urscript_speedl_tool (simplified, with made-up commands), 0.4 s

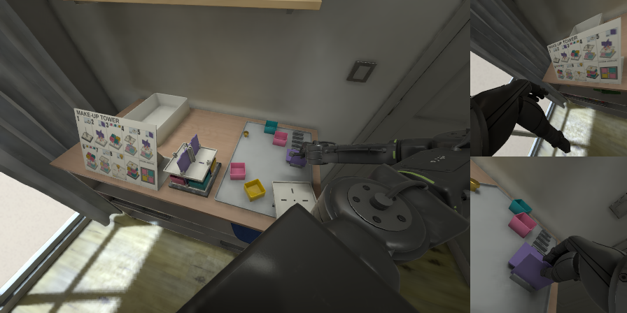R 313 554 485, 6 98 18, 31 -20 93, 0, tips 12 34 105, 20 46 106, 5 46 106, -9 34 55, -18 33 50. L -486 279 116, 0 100 0, 61 0 -79, 81, tips 13 10 103, 18 -89 104, 3 -90 105, -11 -90 102, -24 -88 86. Base. Head -38 49. Camera 647, 0 75 66, 100 0 0

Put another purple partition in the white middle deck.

right: speedl(in_tool([0.001, 0.025, -0.133, 0.00, 0.00, 0.00]), a=5)
right: rq_move(254)
right: set_thumb([0.010, 0.041, -0.046])
right: set_index([-0.007, -0.029, -0.020])
right: set_middle([-0.003, -0.026, -0.021])
right: set_ring([0.000, 0.000, -0.003])
right: set_little([-0.001, -0.001, -0.004])
left: speedl(in_tool([0.000, 0.000, 0.000, 0.00, 0.00, 0.00]), a=5)
left: rq_move(0)
left: set_thumb([0.000, 0.000, 0.000])
left: set_index([0.000, 0.000, 0.000])
left: set_middle([0.000, 0.000, 0.000])
left: set_ring([0.000, 0.000, 0.000])
left: set_little([0.000, 0.000, 0.000])
set_base([0.000, 0.000, 0.000])
set_head([0.00, 0.00])
